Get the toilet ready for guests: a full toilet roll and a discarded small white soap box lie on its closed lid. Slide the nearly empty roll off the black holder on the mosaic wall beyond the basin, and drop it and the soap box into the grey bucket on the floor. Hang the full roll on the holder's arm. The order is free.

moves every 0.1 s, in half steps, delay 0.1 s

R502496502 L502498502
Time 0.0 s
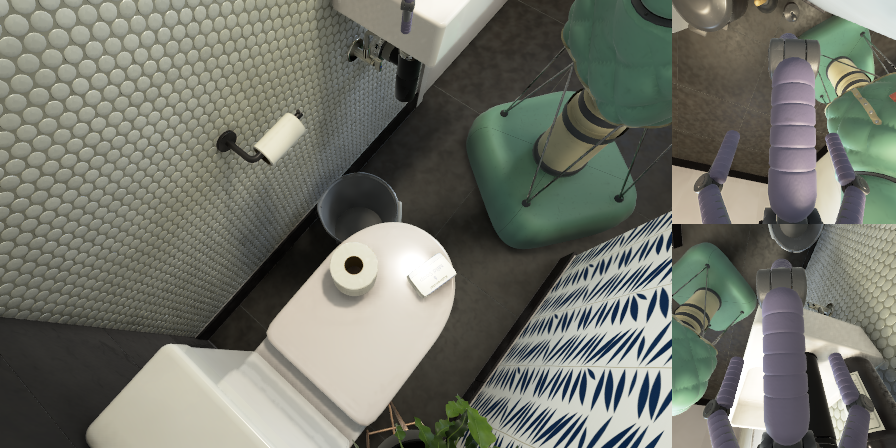C572 R523613369500600500402500480102e598511387 L735618312500600500402500480102e747515388

R504498497
R510500485500502502500
R523506463501506506500
R536512438503508510500
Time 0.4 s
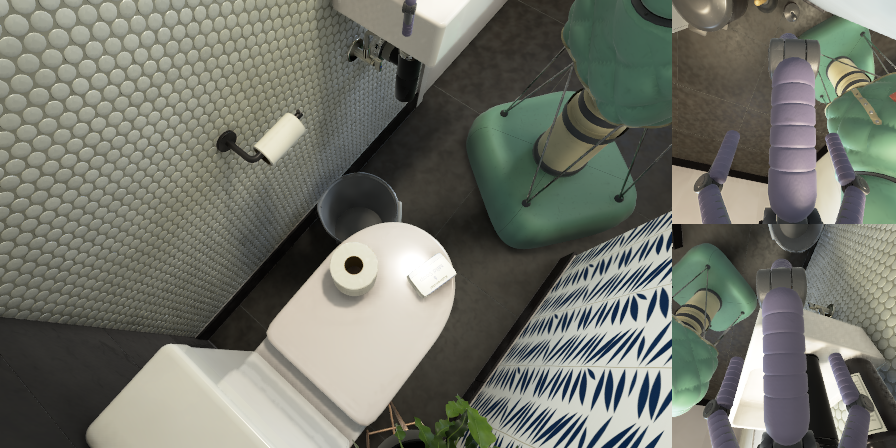C572 R523614368499600500402499481102e598511387 L735618312500600500402500480102e747515388

R548520414504512515500
R552528394504518517500
R547536385505522523500
R538546384505526527500
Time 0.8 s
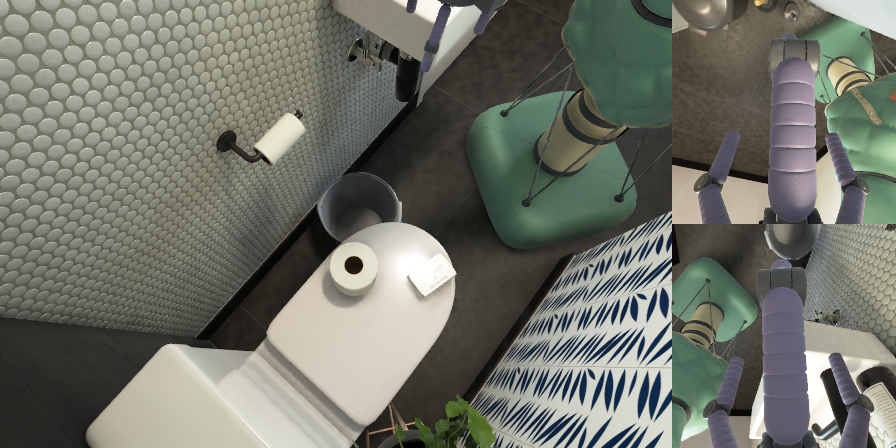C572 R531618353491600504401492489102e600511388 L736618312500600500402500480102e747515388

R516554395506530531500
R493560412506534533500
R466562437507534535500
R444564462507534537500
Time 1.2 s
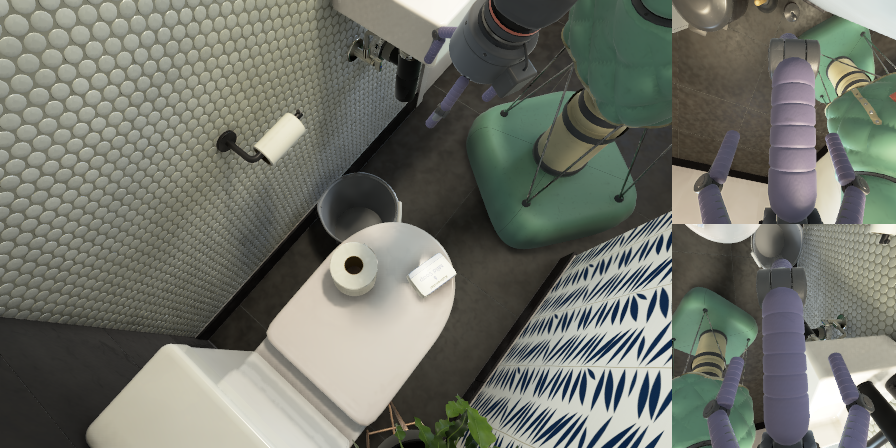C572 R533627336476596512403475505102e594515384 L736618312500600500402500480102e747515388

R421566488507534537500
R404566510507534537500
R389566528507534537500
R382564539507534535500
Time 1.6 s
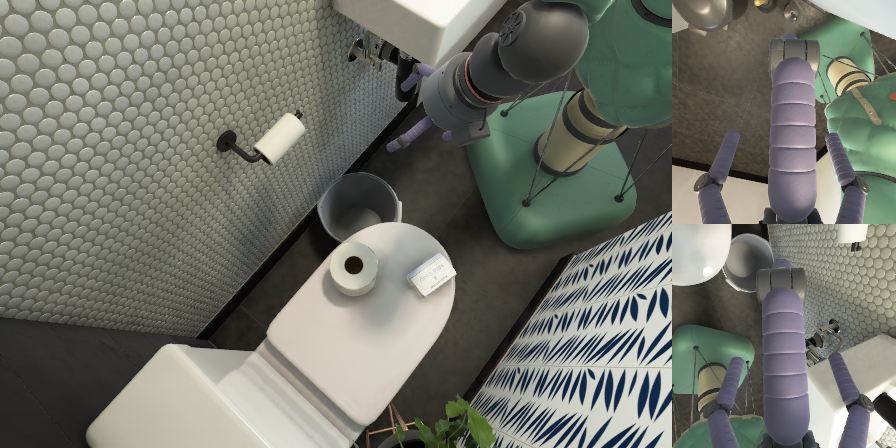C572 R520638333460589522413455521102e584524372 L736618312500600500402500480102e747515388

R377562546507534535500
R376560550507534535500
R378560552509532536500
R378560552509532536500
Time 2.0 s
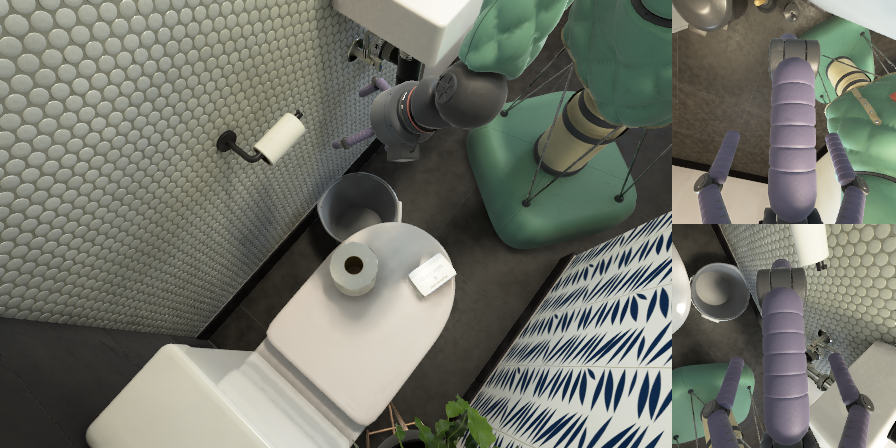C572 R500649340449579535428439534102e573536364 L735618312500600500402500480102e747515388

R387556550508530531500
R399548545507526527500
R422536538505520523500
R446524529504514517500
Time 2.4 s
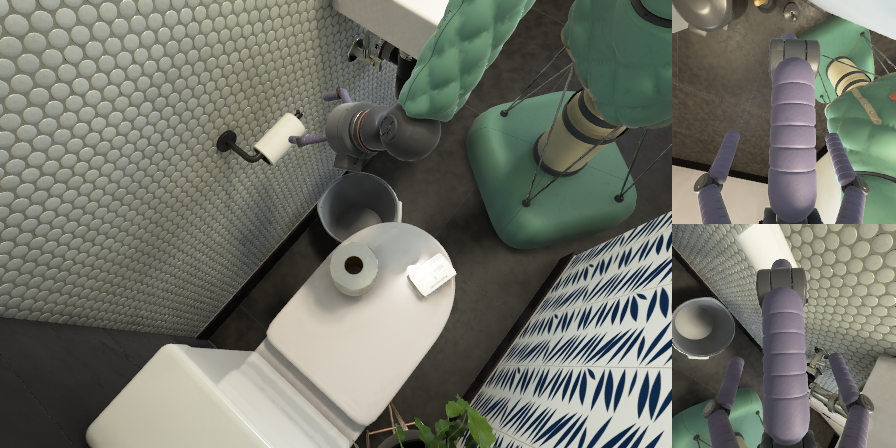C572 R481659346444568547445427541102e563552358 L735618312500600500402500480102e747515388

R467512522503510510500
hold
hold
hold
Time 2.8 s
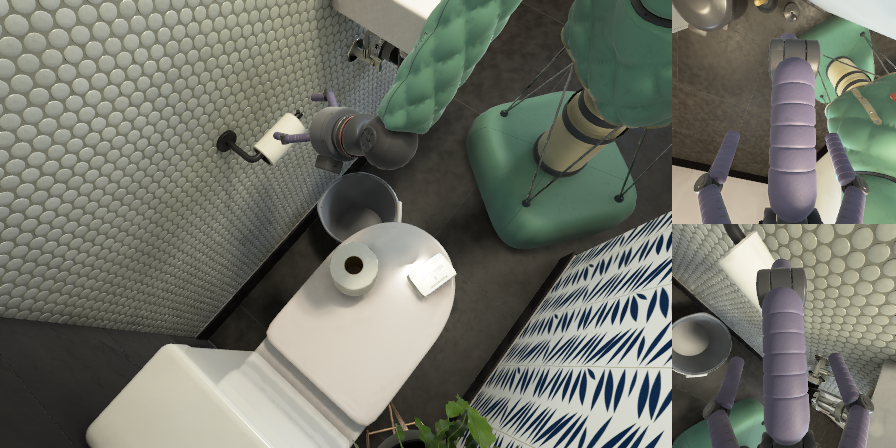C572 R476662349443564551452423542102e558559356 L735618312500600500402500480102e747515388

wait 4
R501494504
hold
hold
R502494502
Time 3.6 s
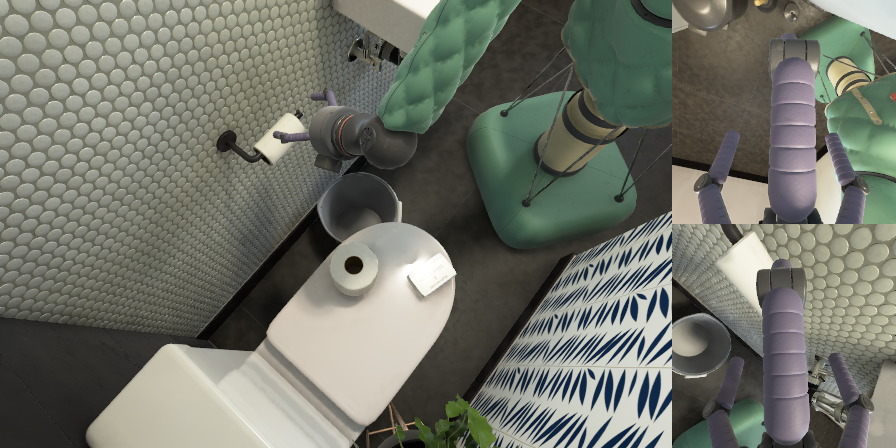C572 R476661349442564551452423542102e558560357 L735618312500600500402500480102e747515388

hold
hold
R494502501
R482510502
R461524503
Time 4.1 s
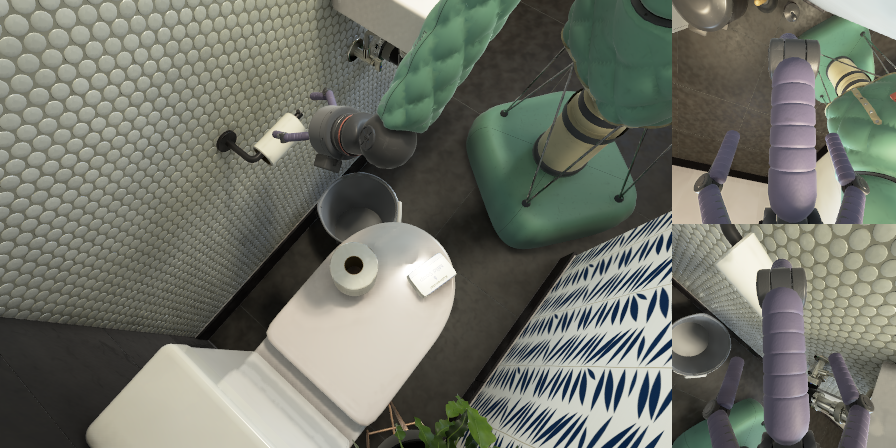C572 R475661349442564551452423542102e558560357 L736618312500600500402500480102e747515388

R445534505
R438542510
R442542514
R448540523
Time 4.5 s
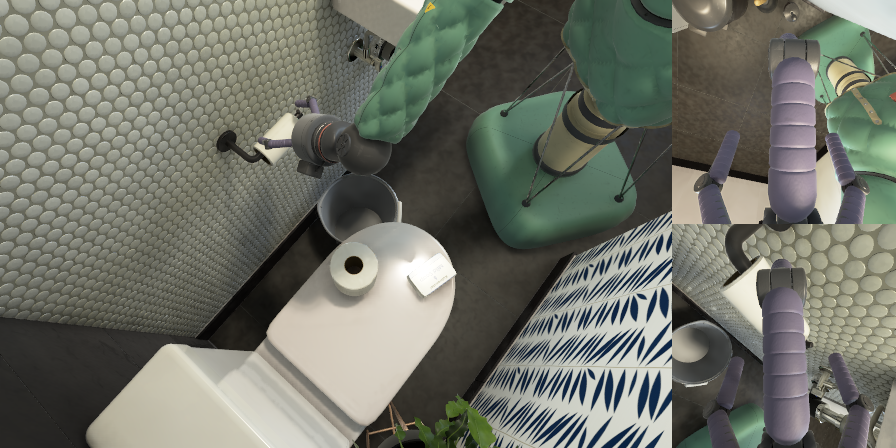C572 R468667350443564551452423542102e554567356 L735618312500600500402500480102e747515388

R456538528
R466532528
R475524523
R486512514
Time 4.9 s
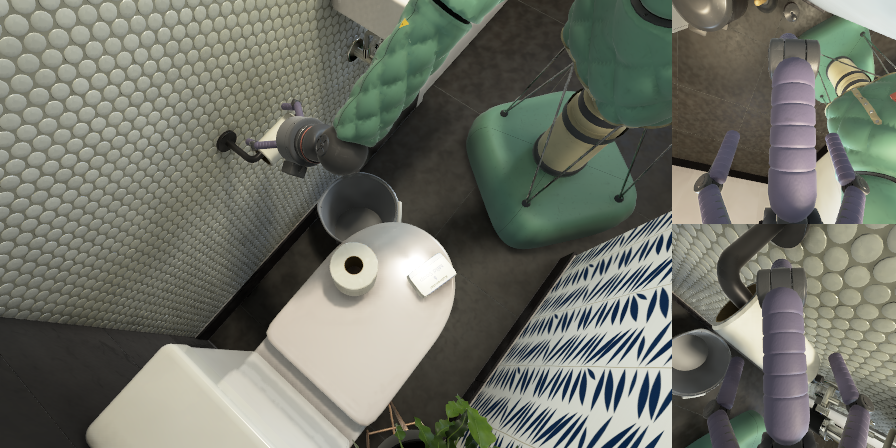C572 R459674354443564551452423542102e550576356 L735618312500600500402500480102e747515388

hold
R499498504
R501498504500498500465
hold
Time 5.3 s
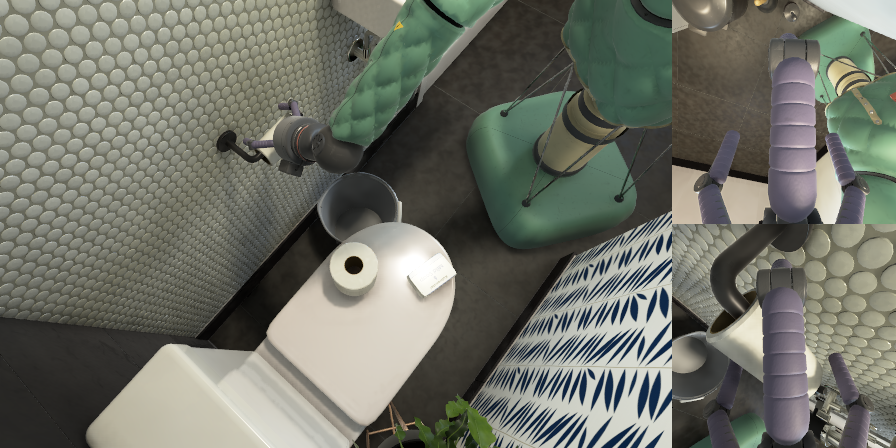C572 R458676355442564551452423542102e549578357 L736618312500600500402500480102e747515388

hold
hold
hold
hold
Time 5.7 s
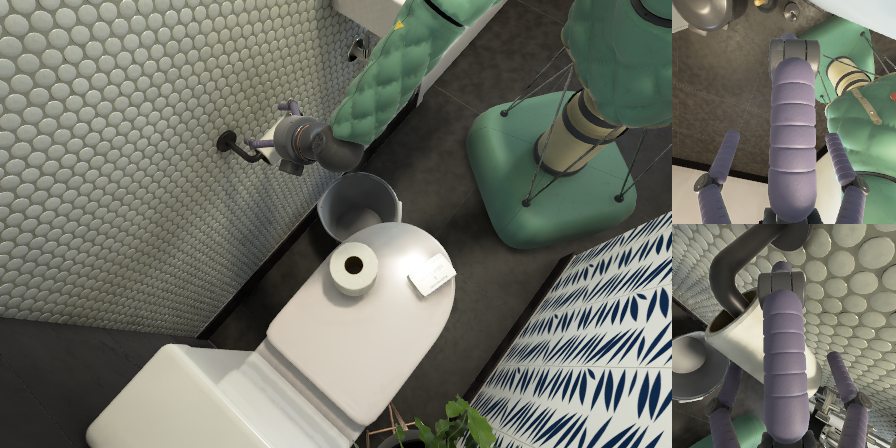C572 R458676355442564551452423542099e549578357 L735618312500600500402500480102e747515388

hold
hold
hold
hold
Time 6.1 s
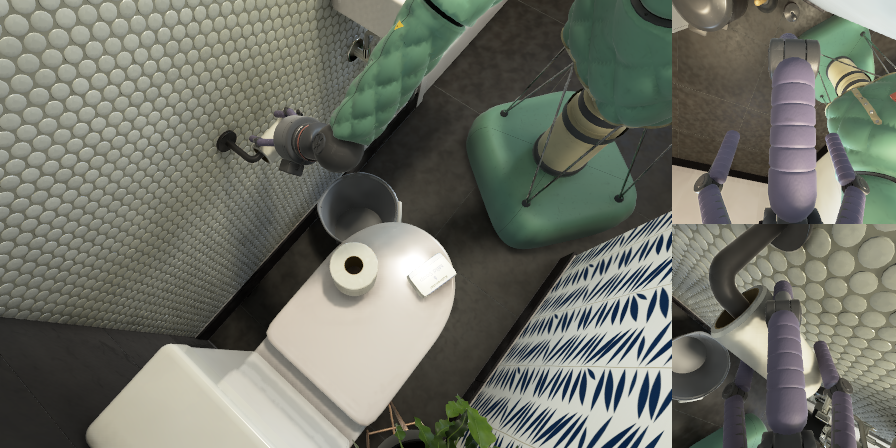C572 R458676355442564551452423542069e549578357 L735618312500600500402500480102e747515388

R504486503
R507476507
R516472518
R528476532
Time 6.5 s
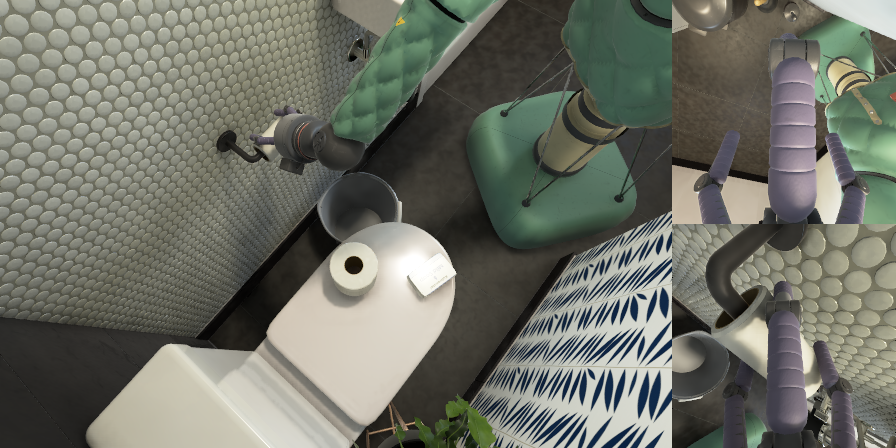C572 R458674356442564551452423542068e549576357 L735618312500600500402500480102e747515388

R544484550
R554490564
R563494571
R567496575
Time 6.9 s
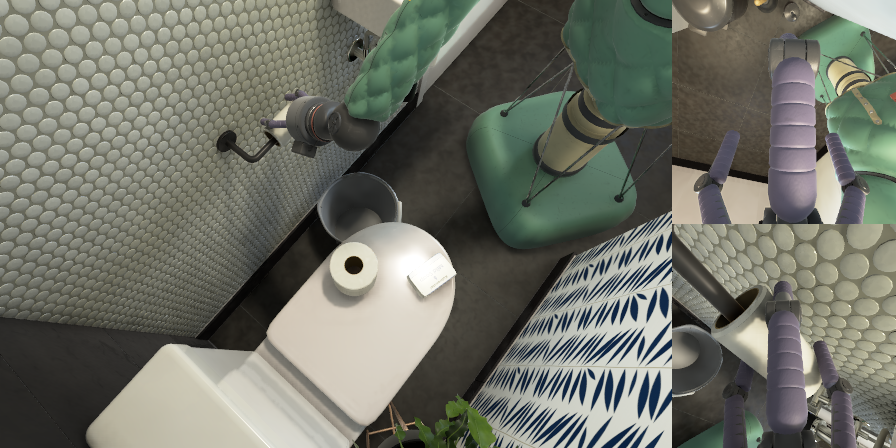C572 R465672364442564551452423542068e551569361 L735618312500600500402500480102e747515388

R567496575500502500500
R563496571
R551496557
R537496543
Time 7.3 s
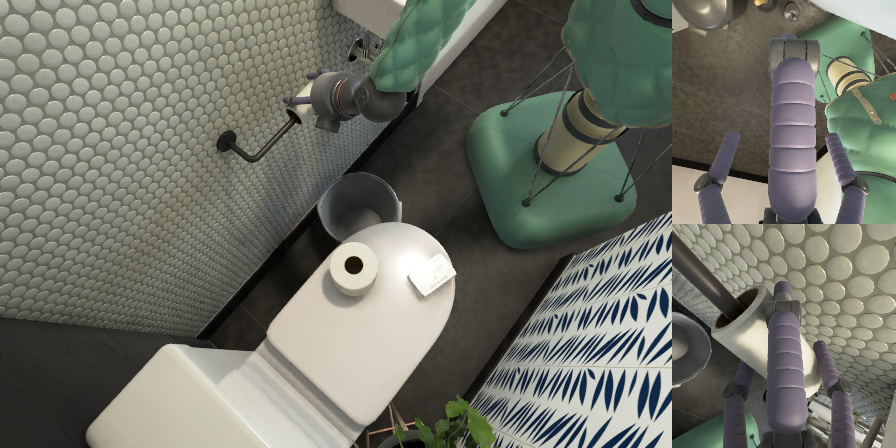C572 R476672375442564551452423542068e556562367 L736618312500600500402500480102e747515388

R521496525
hold
R505496505
hold
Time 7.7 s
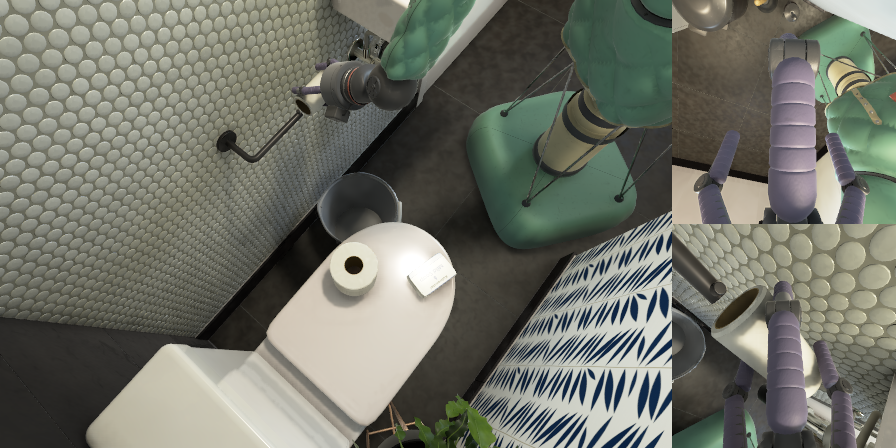C572 R479672379442564551452423542068e557560369 L735618312500600500402500480102e747515388

hold
hold
R505504495
R510514485496502501500
R520532468492504501500
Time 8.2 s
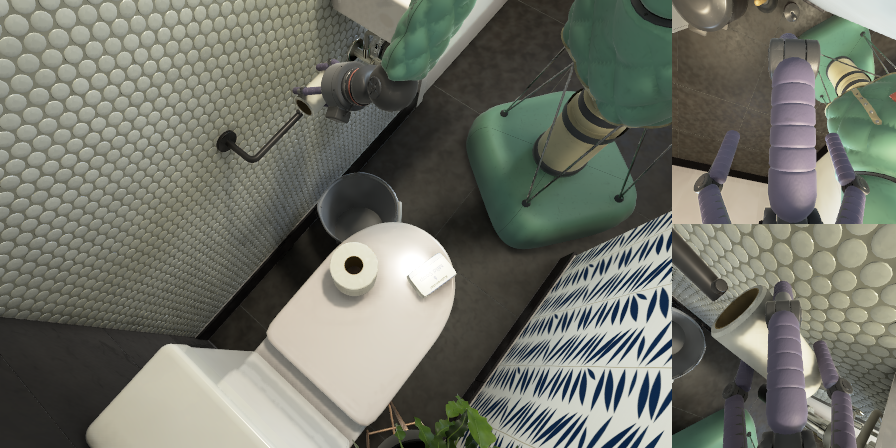C572 R479672379442564551452423542068e557560369 L735618312500600500402500480102e747515388

R530552454488506502500
R538576442486508502500
R542596441483510504500
R539612449481510504500
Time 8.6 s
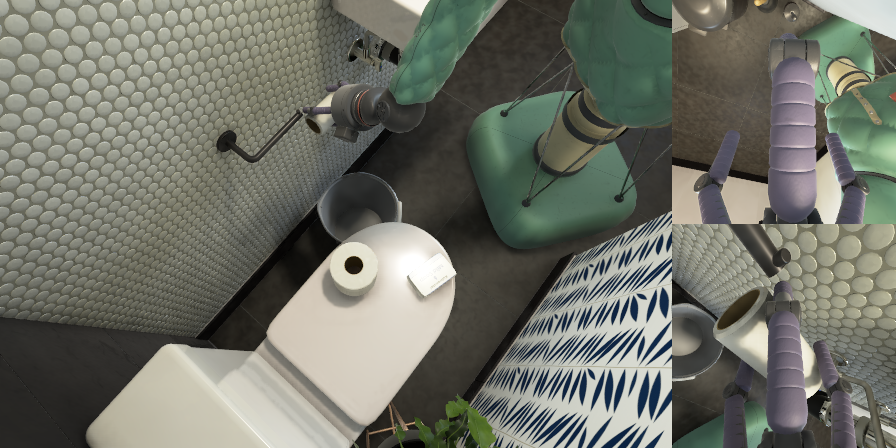C572 R483680373443566549454425548068e557565365 L736618312500600500402500480102e747515388

R535622462479510503500
R527628475479510503500
R522632489479510503500
R519632496482510502500
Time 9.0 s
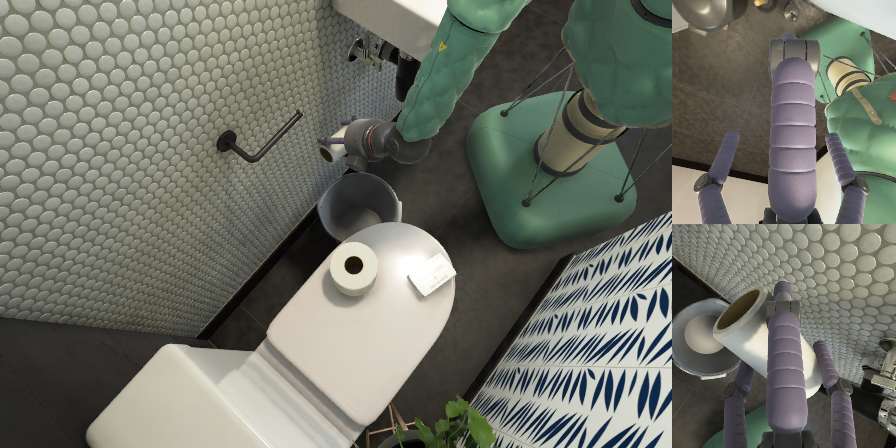C572 R489700365445570546459430558068e555580360 L735618312500600500402500480102e747515388

R516632502482508502500
R516634504481508504500
R514634504479508503500
R514634504479508503500
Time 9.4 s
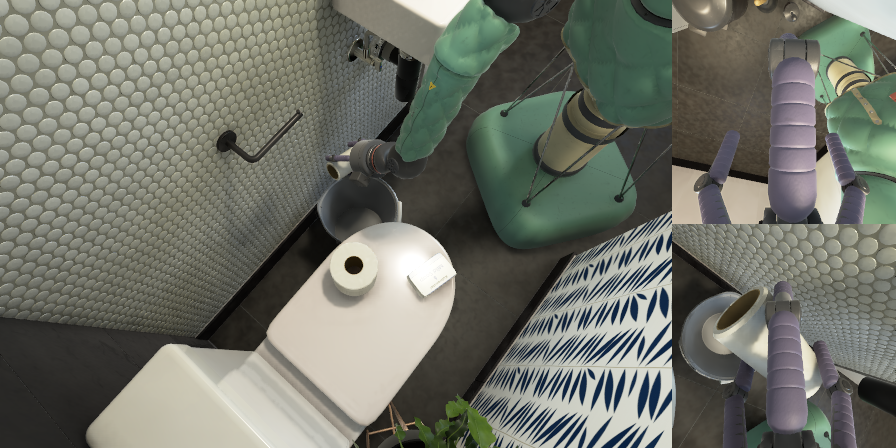C572 R492726364447574541464436568068e554598360 L735618312500600500402500480102e747515388

R513634506481508504500
R513634506481510504500
R514634504481510504500
R512632504481508504500e520628515
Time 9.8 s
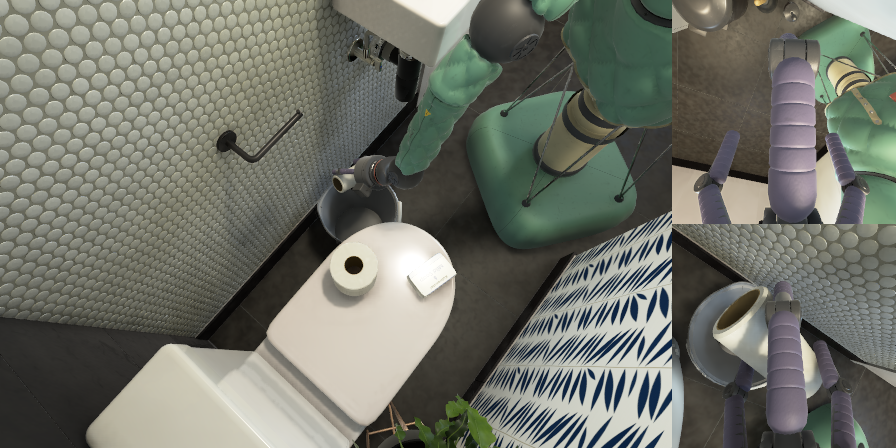C572 R494749365448577536469443577068e555619361 L735618312500600500402500480102e747515388

R512632504481508504500
R511628506482508502500
R512622504482508502500
R510610503484506502500
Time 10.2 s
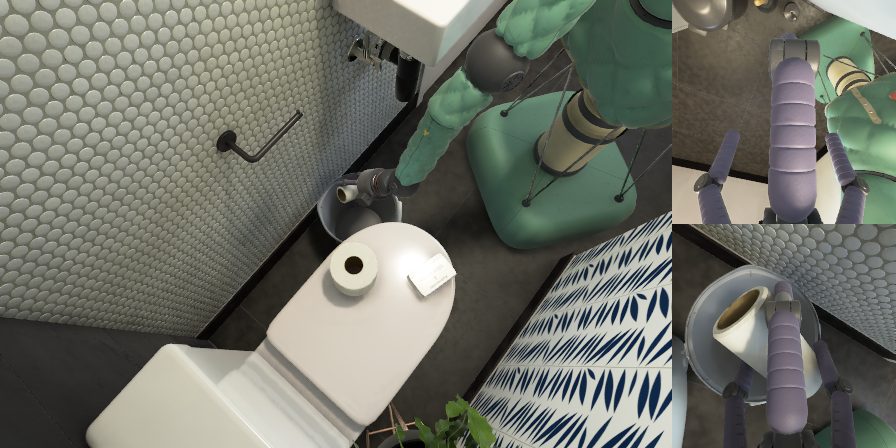C572 R496771365448580531475451583068e559640364 L735618312500600500402500480102e747516389

R508598503485506504500
R506582503487506504500
R506562503490504503500
R504540503492502501534
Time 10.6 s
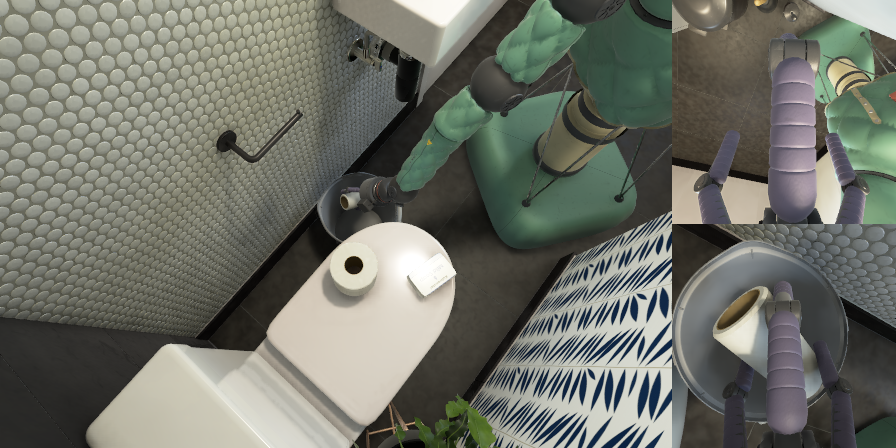C572 R497788366449581527479457588068e566660367 L735618312500600500402500480102e747516389

R500520500
R500506500
hold
hold
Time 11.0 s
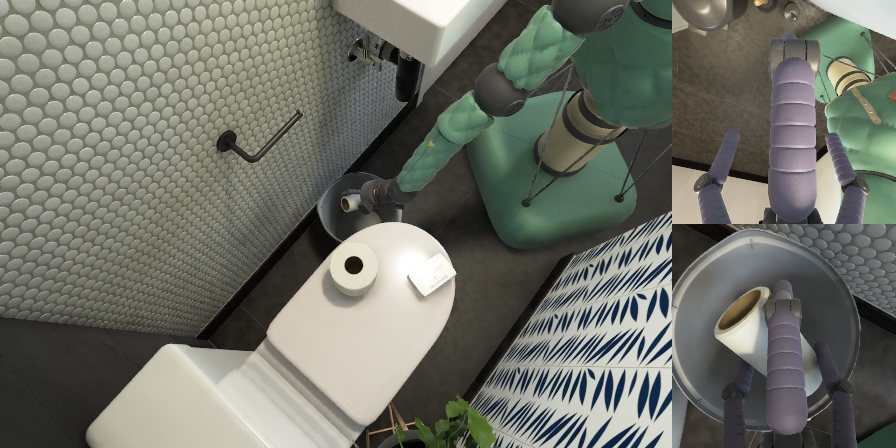C572 R497792366449582525479460589075e570667369 L735618312500600500402500480102e747516388

hold
hold
hold
hold
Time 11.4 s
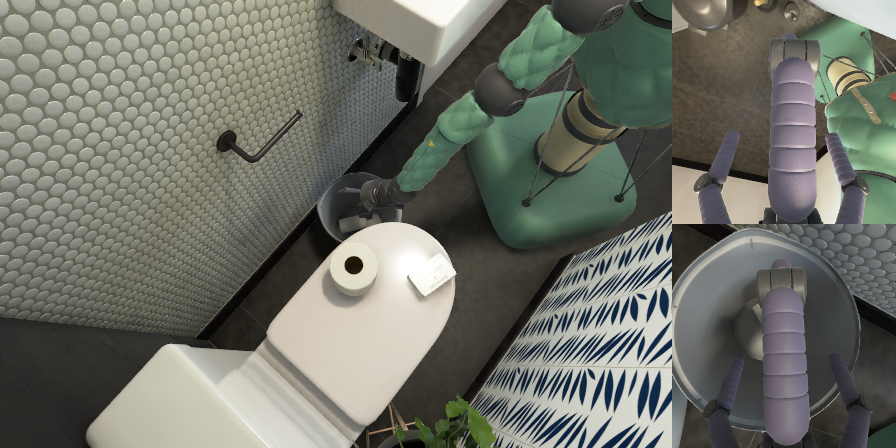C572 R497792366449582525479460589102e570667369 L735618312500600500402500480102e747516388

hold
hold
hold
hold
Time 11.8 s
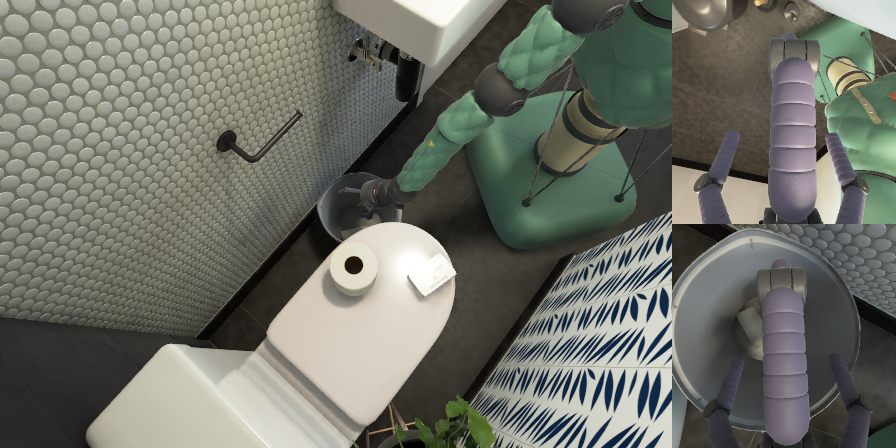C572 R497792366449582525479460589102e570667369 L735618312500600500402500480102e747516388

hold
hold
R504486501
R508474499
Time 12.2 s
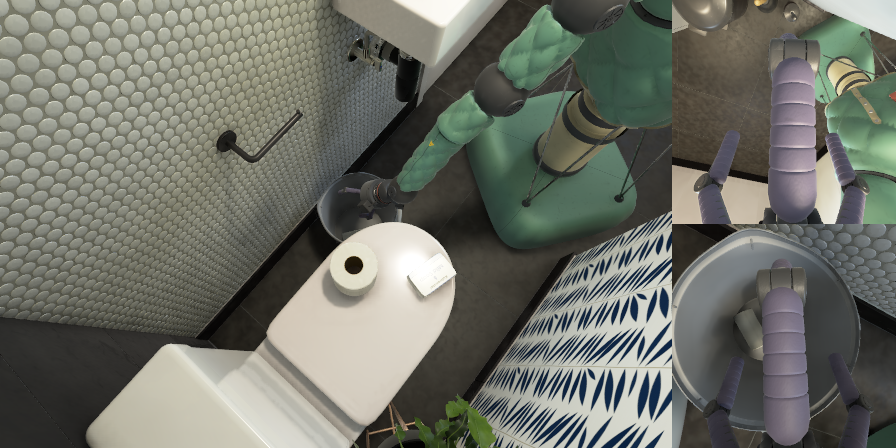C572 R497792366449582525479460589102e570667369 L735618312500600500402500480102e747516388

R513454496498502498500
R517440494
R521426493499502496500
R527416493499502496500e466394483
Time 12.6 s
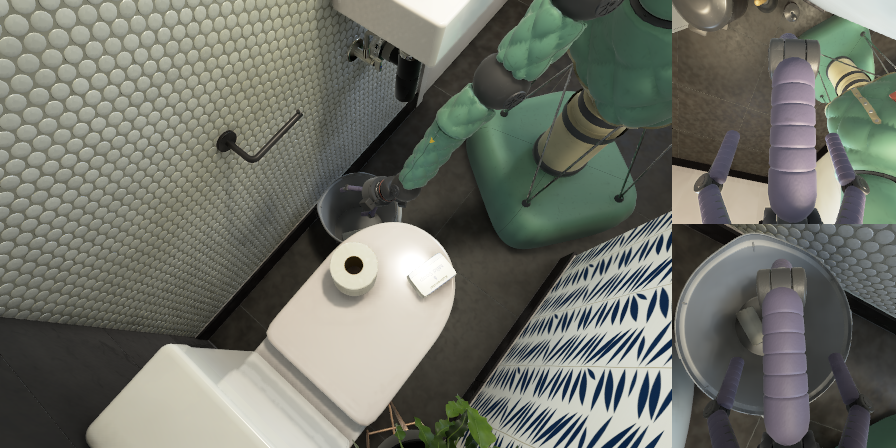C572 R499785365449583525479460589102e567659368 L735618312500600500402500480102e747516388

R529406492497502494500e458378480 Le501496496
R532396490497504494500e456368478 Le501496496
R536388491497504494500e464362481
R538380489497504494500e476360483 Le500500500
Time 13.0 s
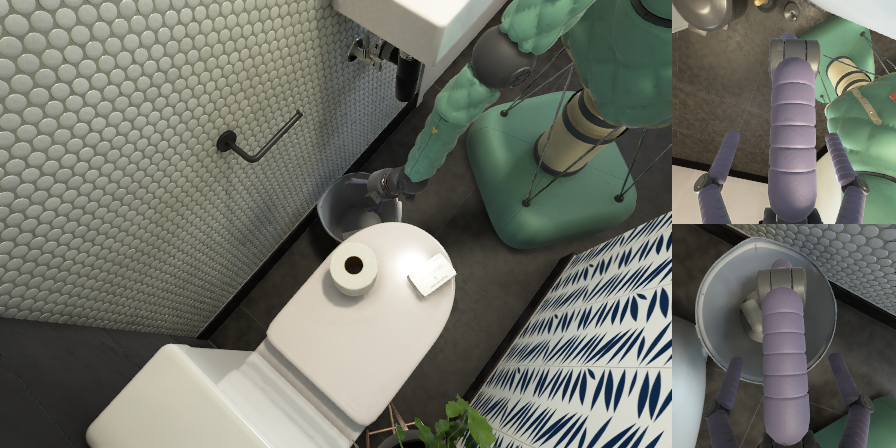C572 R504770363452584524479462590102e561640365 L735618312500600500402500480102e747515388

R540372489497504492500
R540370485497504492500
R543370483495506491500
R546374476495506489500
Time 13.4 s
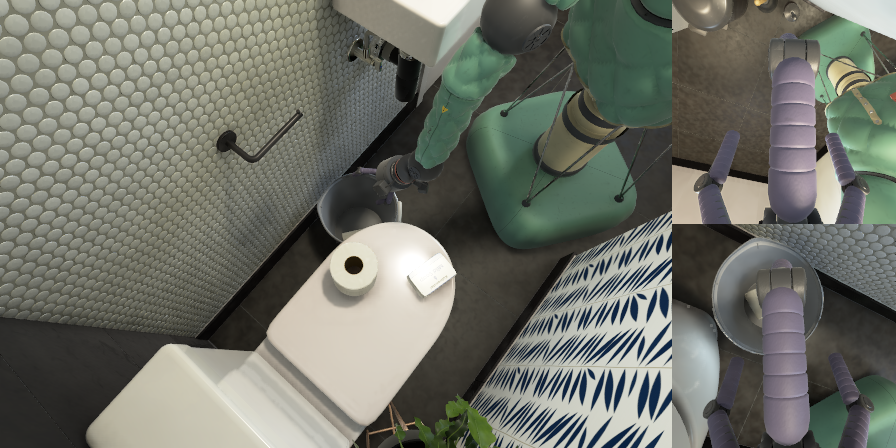C572 R510750361456587523479465591102e559616363 L735618312500600500402500480102e747515388

R549378464494508487500
R553388447494508485500
R556402429492510481500
R558420413491510479500
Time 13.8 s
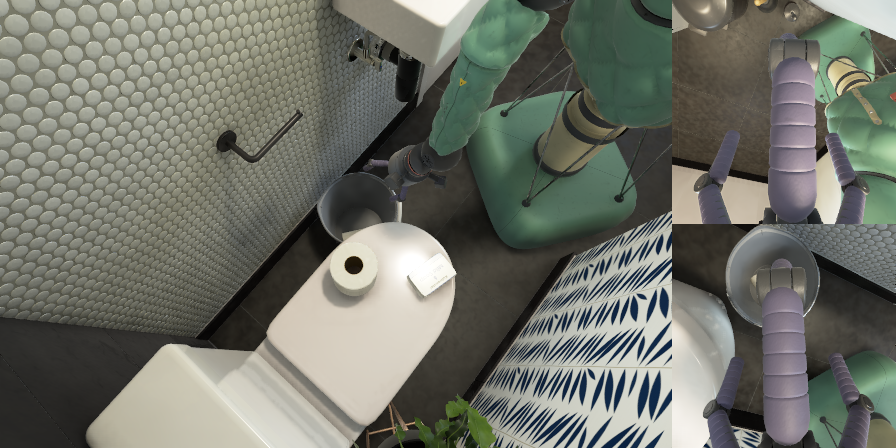C572 R518731354463590521481470593102e560595360 L736618312500600500402500480102e747515388

R560442397489512476500
R560466385487512476500
R557486376485512474500
R553504374485512474500
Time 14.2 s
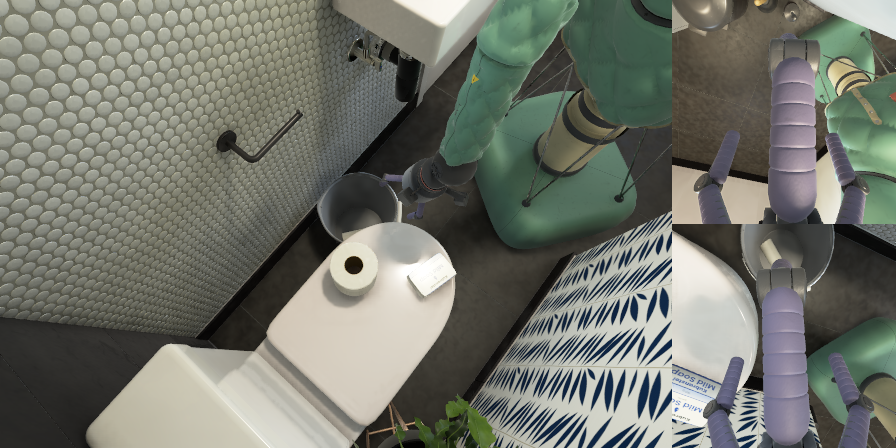C572 R528722337475595518484478596102e560582353 L735618312500600500402500480102e747515388

R551512372485512474500
R549516371485512476500
R551516372487512476500
R548516379487512476500
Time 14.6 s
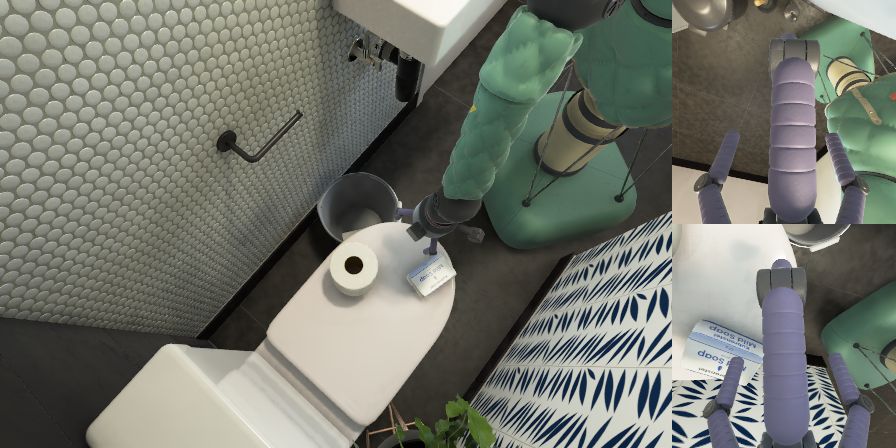C572 R535724319489599512487486598102e559584342 L735618312500600500402500480102e747515388

R543514391487510478500
R536512410488508482500
R527508435492506487500
R518502458
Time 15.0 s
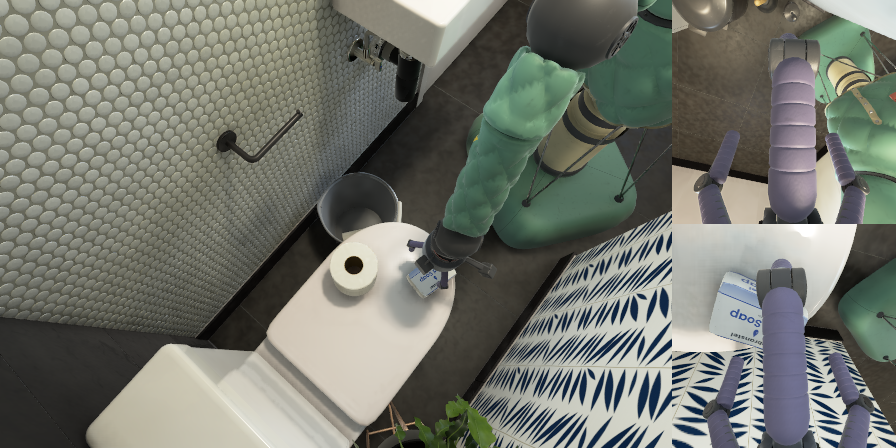C572 R542727300501600506492494600102e560589334 L735618312500600500402500480102e747515388

R509500481497502496500
hold
hold
R500496500
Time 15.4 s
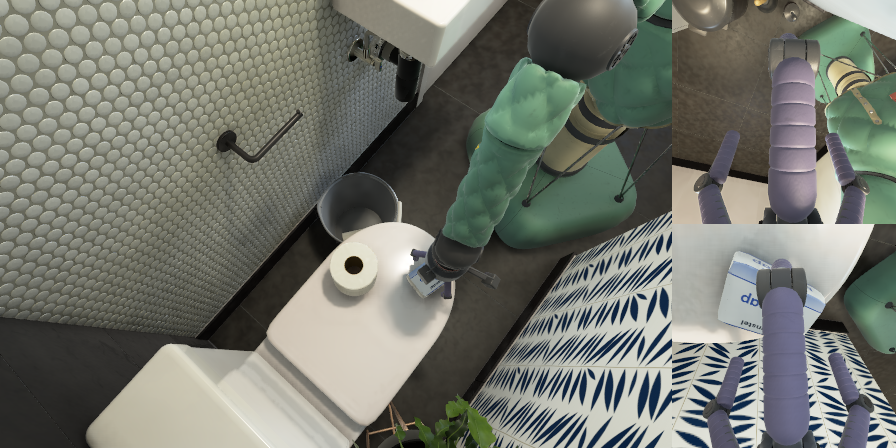C572 R544728295505600504494496600102e561591332 L735618312500600500402500480102e747515388

hold
hold
R503506504
R505518509
R506538513
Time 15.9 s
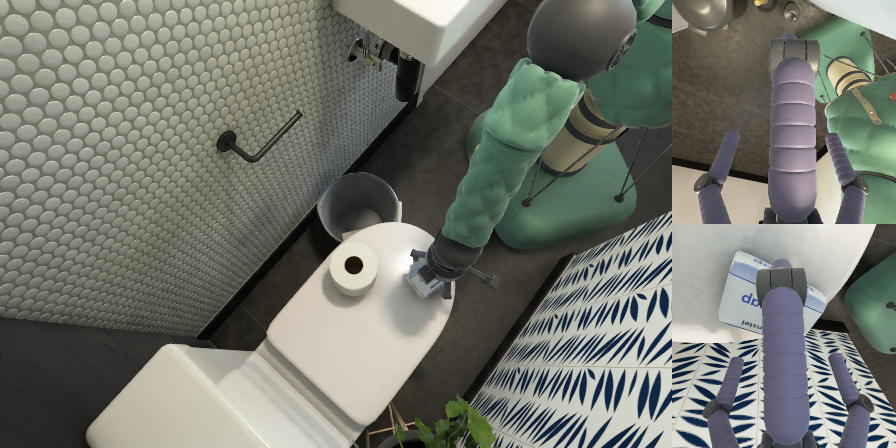C572 R544729295505600504494497600102e561592332 L735618312500600500402500480102e747515388

R506552513500498500500
R505552511
R503544506
R501526504
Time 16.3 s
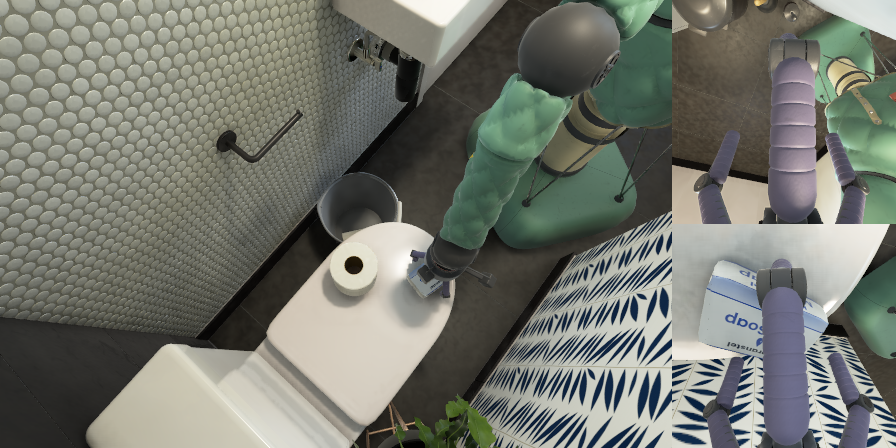C572 R545736297506600504493496600102e561598332 L735618312500600500402500480102e747515388

hold
hold
R500498500498500502474
hold
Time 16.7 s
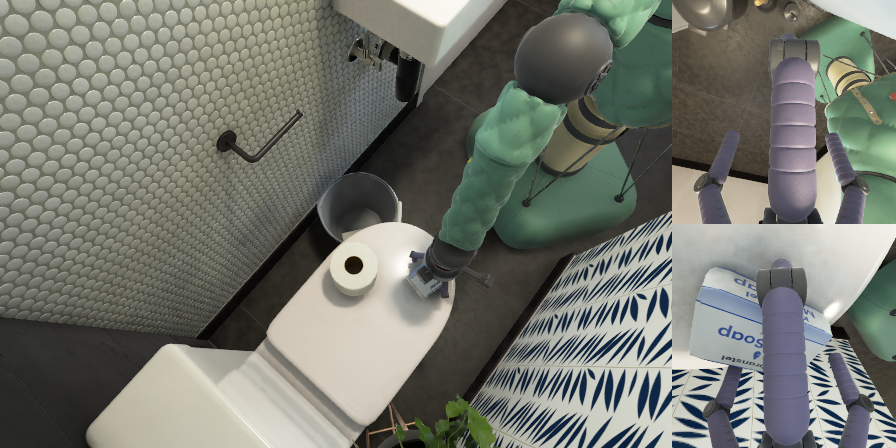C572 R545740297505600504493496600102e561602331 L735618312500600500402500480102e747515388

hold
R500496502500500500500
hold
R502496502
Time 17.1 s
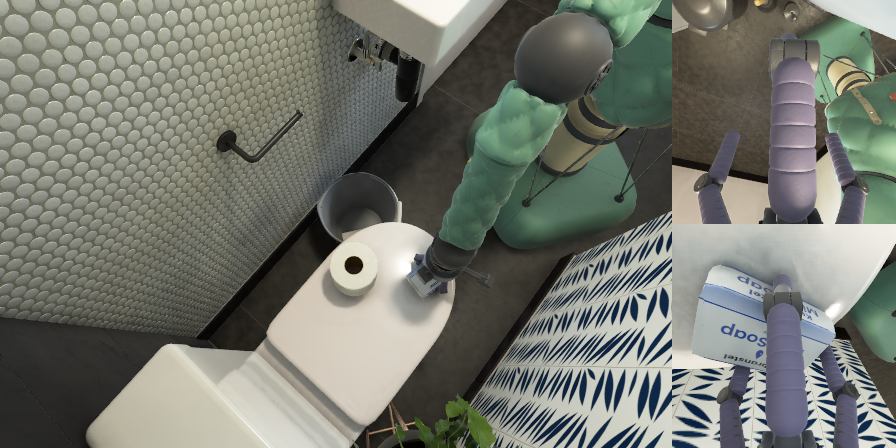C572 R545740297505600503493497600079e561602332 L735618312500600500402500480102e747515388

R502494502
R502488502
R502478500
R500460500
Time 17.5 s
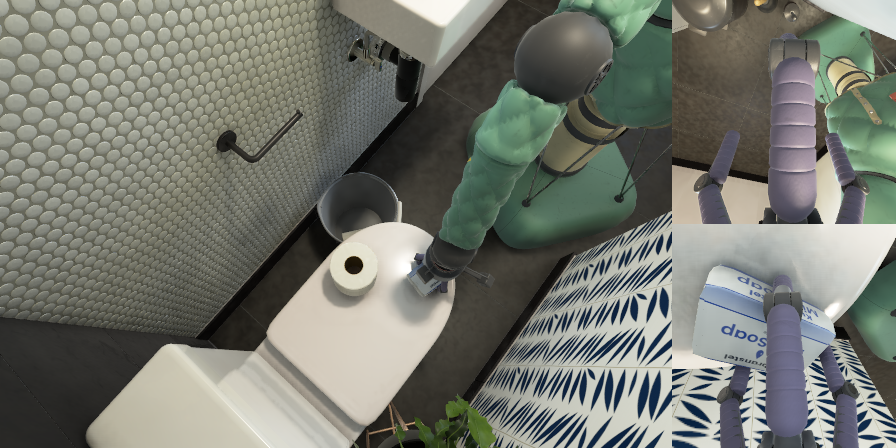C572 R545739297505600503493497600078e561601332 L735618312500600500402500480102e747515388

R500446500
R500444502
R500454502
R502472502
